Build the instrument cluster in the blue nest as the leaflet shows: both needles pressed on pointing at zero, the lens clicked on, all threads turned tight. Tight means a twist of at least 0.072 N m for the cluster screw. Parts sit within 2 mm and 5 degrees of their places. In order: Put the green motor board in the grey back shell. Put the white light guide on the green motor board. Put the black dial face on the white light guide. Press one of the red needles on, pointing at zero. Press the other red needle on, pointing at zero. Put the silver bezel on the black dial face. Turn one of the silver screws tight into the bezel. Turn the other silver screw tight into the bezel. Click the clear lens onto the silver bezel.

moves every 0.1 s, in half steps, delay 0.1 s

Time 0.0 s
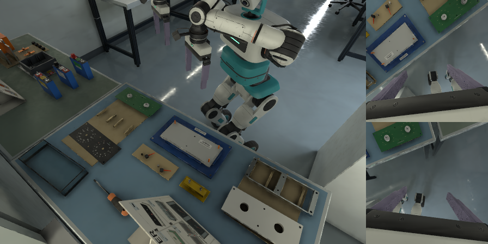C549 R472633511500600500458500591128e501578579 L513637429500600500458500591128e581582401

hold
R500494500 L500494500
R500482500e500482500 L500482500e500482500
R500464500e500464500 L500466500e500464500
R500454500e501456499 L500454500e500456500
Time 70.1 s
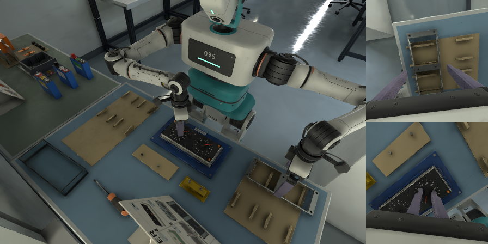C549 R496677387500600500485500599028e433616428 L590672328500600500441500419127e655612366

hold
hold
R500478500 L500516500500500500488
R500454500 L500532500
R500434500 L500534500
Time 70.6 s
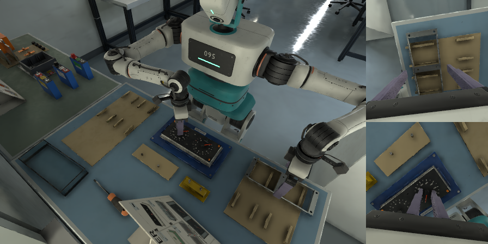C549 R495673387500600500486500599028e433615428 L590675328500600500441500419127e655611366

R496424500e497440499 L500530500e500498500
R474428511e483428522 L500526500
R452442524 L500522500
R425468538
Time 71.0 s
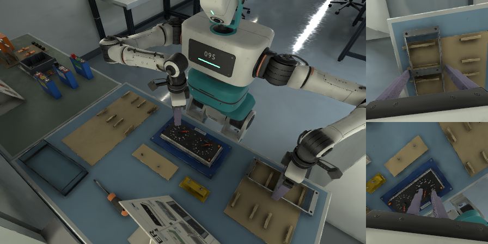C549 R490656390500600500485500599028e430601432 L590682328500600500441500419115e655612366

R406490545 L500502500500500500472
R398500547
R398500547
R399502549
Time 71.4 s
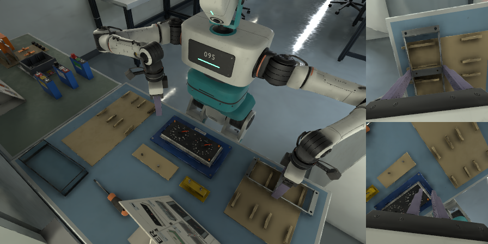C549 R468655400500600500485500599028e418604454 L590682328500600500441500419099e655612366

R400500548
R409500543
R425504535e491498575
R451512523e496498549
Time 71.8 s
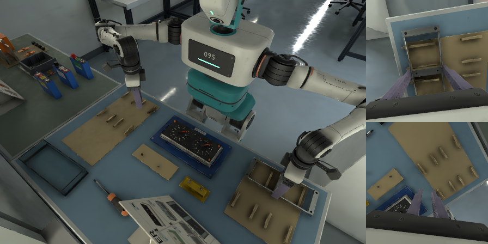C549 R450655409500600500485500599028e415605471 L590682328500600500441500419099e655612366

R477518512e498506524
R491516505e500508507
R498506501500500500500
hold
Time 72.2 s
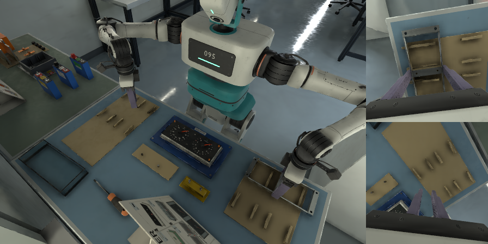C549 R445658411500600500485500599028e414606478 L590682328500600500441500419099e655611366

hold
L500480500
L498458501
L495444503
